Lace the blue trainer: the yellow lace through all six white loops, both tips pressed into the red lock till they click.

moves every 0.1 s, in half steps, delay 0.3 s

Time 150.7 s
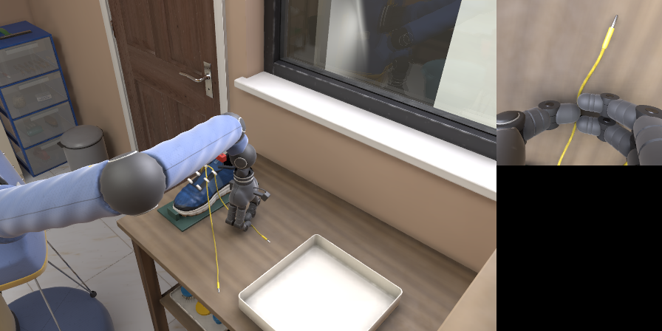C536 R490742502500600500446500416000t500490659i515507660m485507660e439624408

Rt500505497
Rt500505497i500496498
R498498502
hold
hold
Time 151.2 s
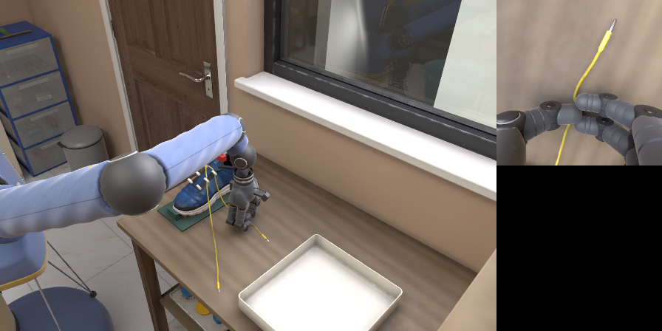C536 R490742502500600500446500416000t500492657i515505659m485505659e439624408

hold
hold
R498496500
R500490500
R500482498
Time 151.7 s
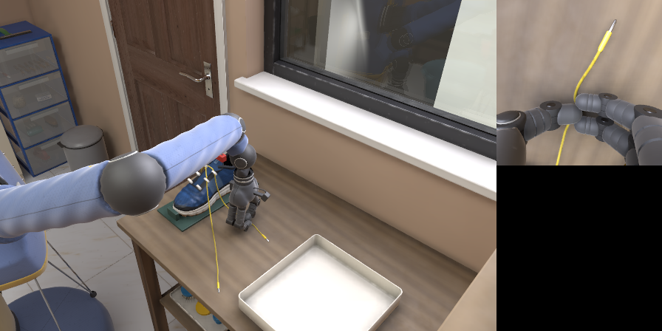C536 R490742502500600500446500416000t500492657i515505659m485505659e439624409

R502468496
R507454495
R513442491500508498500
R515434490500518496500
R515438488503528494500e485482488
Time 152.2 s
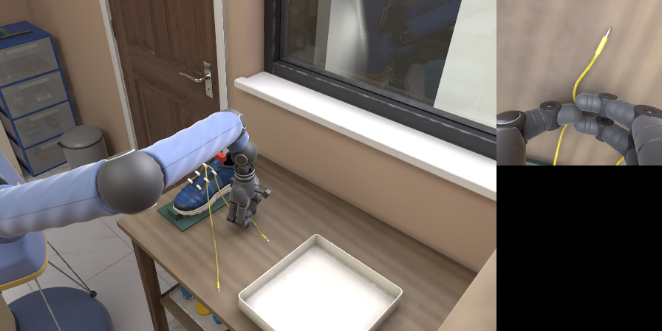C536 R491737501500600500446500416000t500492657i515505659m485505659e438623408

R515446488503532494500
R515454488503534494500
R517462490503534492500
R519466490505534492500
R523468491505534494500
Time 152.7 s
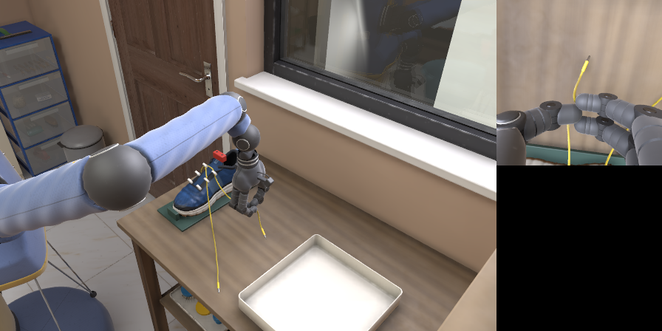C536 R496722498504600502429505430000t500492657i515505659m485505659e434617405

R528474487505534494500
R532480487505534492500
R536486486507534493500e501508490
R538488486507532495500
R540490486507532495500
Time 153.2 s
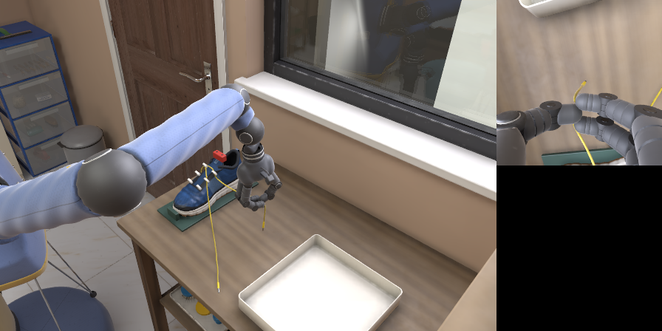C536 R503714494511599504411512457000t500492657i515505659m485505659e432617401

R542494487507534493500
R544492485509534493500
R542492487509532495500
R542492485509534495500
R542494487509534493500e505514494
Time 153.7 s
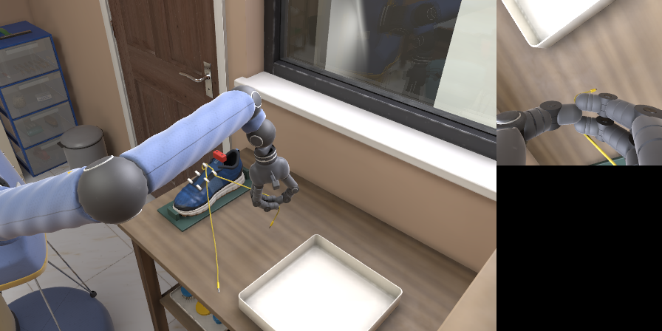C536 R515713491518598506402518488000t500492657i515505659m485505659e433620399

R544492485511532493500e505514494
R542490485511532495500e507516495
R542492485511532495500e507518495
R542494487511532493500
R540494488511530495500
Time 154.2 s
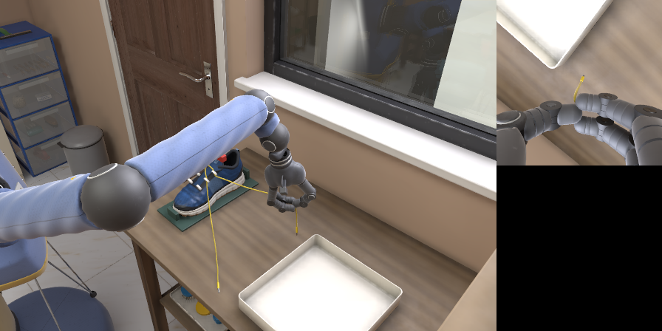C536 R528711486524597509405522520000t500492657i515505659m485505659e434623397

R535492490511526495500
R527492491509522495500
R519494490506518497500
R515494494504512498500
R508496497502508498500
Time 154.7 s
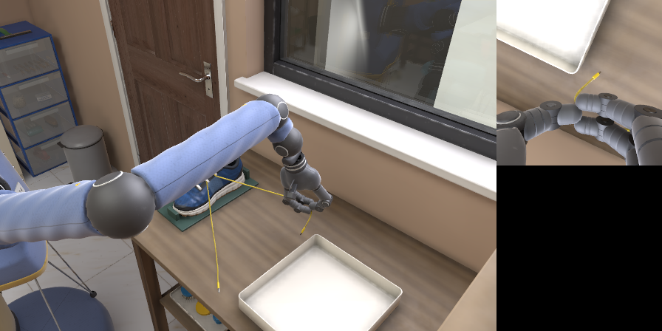C536 R539710483530595511415522548000t500492657i515505659m485505659e436626396

R502496500
hold
hold
hold
hold
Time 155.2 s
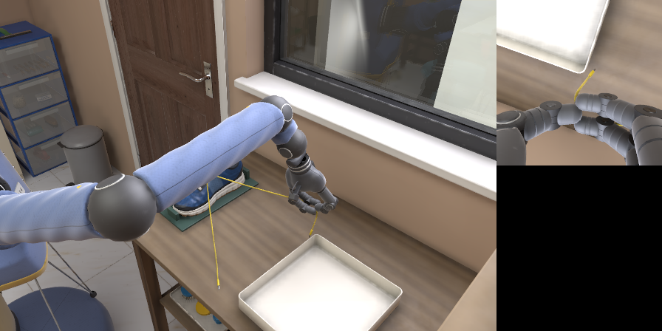C536 R543710482532594511420521556000t500492657i515505659m485505659e436628396

hold
hold
hold
hold
R494496503502502500500
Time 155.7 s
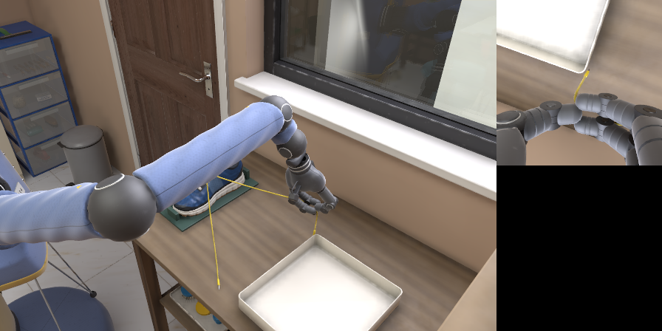C536 R543710482532594511420521555000t500492657i515505659m485505659e436628396

R487494505504506498500
R481490506504510498500
R473486509506514499500
R464484514508520499500
R458484515510524497500e490502479
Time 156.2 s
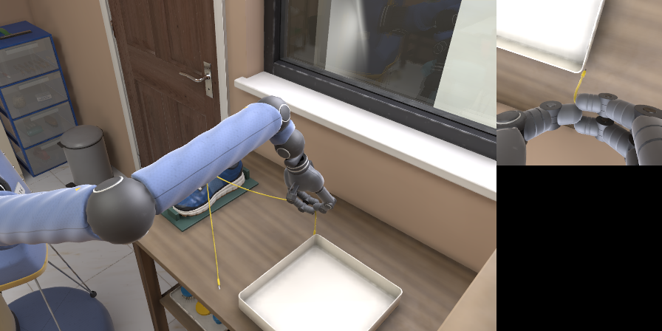C536 R541710482533594511421521558000t500492657i515505659m485505659e436628395

R452480517512528497500e487502474
R448478518514530498500e489504475
R447478520516530498500e491506477
R447480520516530500500
R447478520516528500500
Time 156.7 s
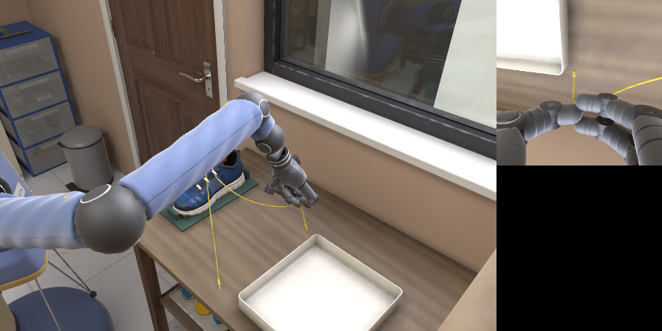C536 R531706486538592512437516576000t500492657i515505659m485505659e433628389

R447478520516528498500
R445478520516530498500
R446480518516530500500e483486486
R447480520518528500500e477472489
R447478520518528500500e481480488
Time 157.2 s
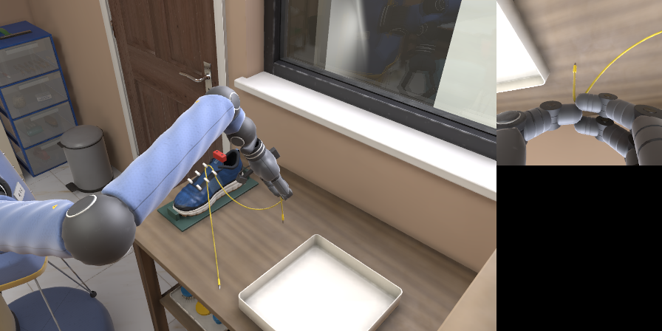C536 R517700491544589515461504592000t500492657i515505659m485505659e429628383

R445478520518528500500e489494489
R447480520518528500500e493498489
R447480520518528498500e493498491
R443478522520528498500e491492495
R439476527520528500500e482468502
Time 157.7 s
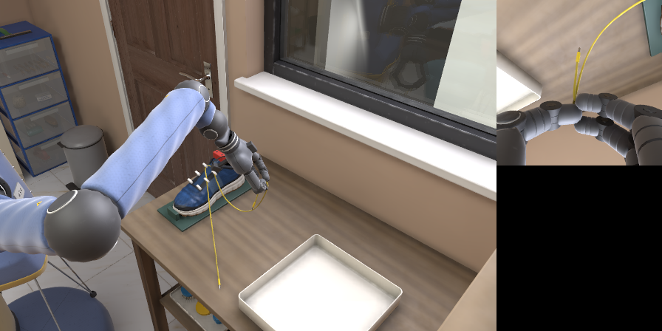C536 R503695496549585517488488598000t500492657i515505659m485505659e425623380

R434474535520526500500e481456512
R429472544516522500500e487460523
R426472552512518501500e492458535
R429474560508510501500e481434548
R430474567504504500500e480428556
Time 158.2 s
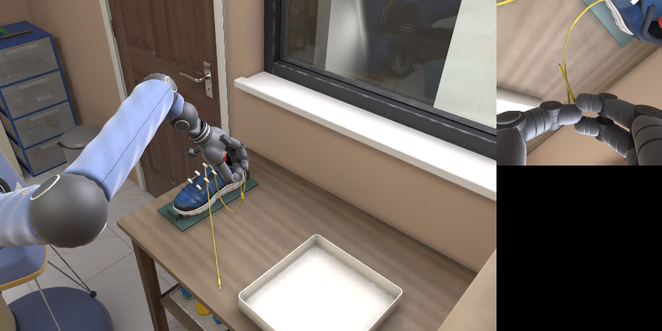C536 R487690504555581519513470594000t500492657i515505659m485505659e421616381

R430476567e489444559
R432482565e495458560
R439488562e498466558
R443492558e500472556
R456492549e501478548
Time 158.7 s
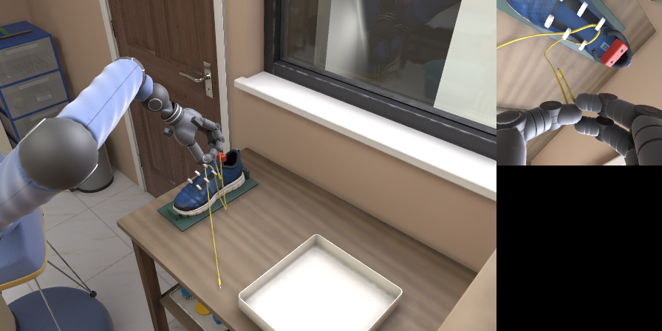C536 R468683520557580519519465592000t500492657i515505659m485505659e416598396

R469494541e502484538
R481494530
R488494521
R495494511
hold
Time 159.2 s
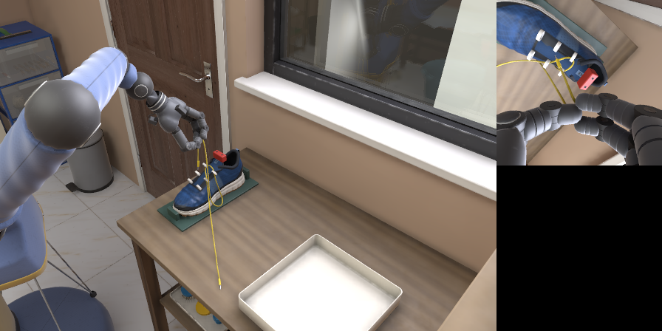C536 R457682534556580519519465592000t500492657i515505659m485505659e415589412

hold
hold
hold
hold
hold
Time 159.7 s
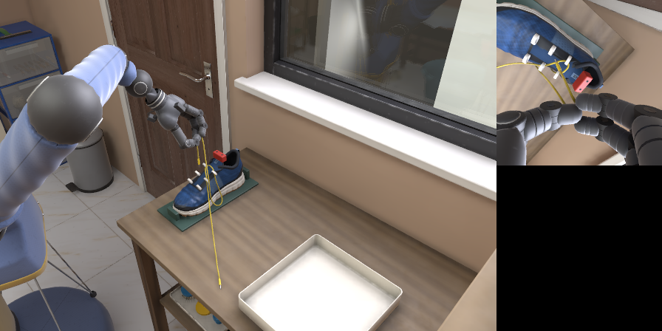C536 R456682536556581519519465592000t500492657i515505659m485505659e415588415

hold
hold
hold
hold
hold
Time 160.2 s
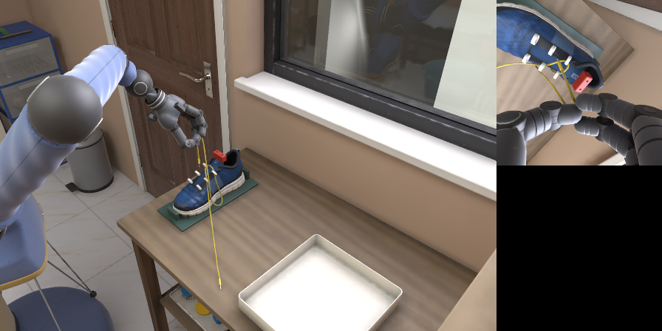C536 R456682536556581519519465592000t500492657i515505659m485505659e415588415

hold
hold
hold
hold
hold
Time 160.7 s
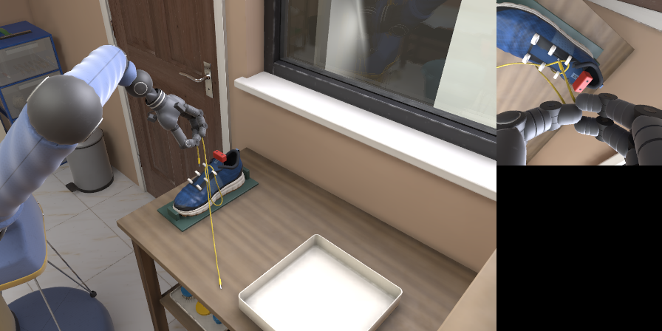C536 R456682536556581519519465592000t500492657i515505659m485505659e415588415

hold
hold
hold
hold
hold
